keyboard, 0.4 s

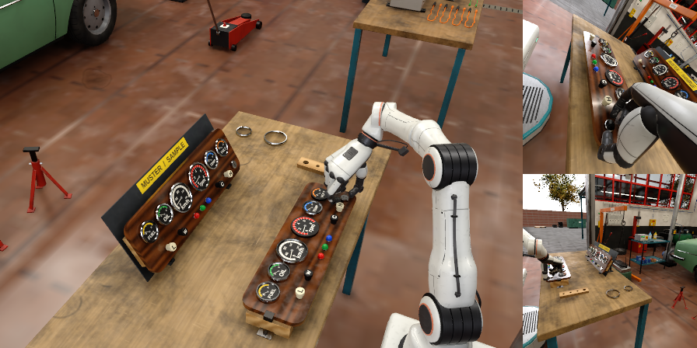R 295 1060 1205, 1 100 -1, -85 0 -53, 19, tips 24 38 155, 24 95 156, 9 61 106, -14 57 93, -30 56 84. Base. Camera 1114, 2 62 78, 100 -3 0

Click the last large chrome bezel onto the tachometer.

> x8 thumb -1 6 0 index 0 -5 -1
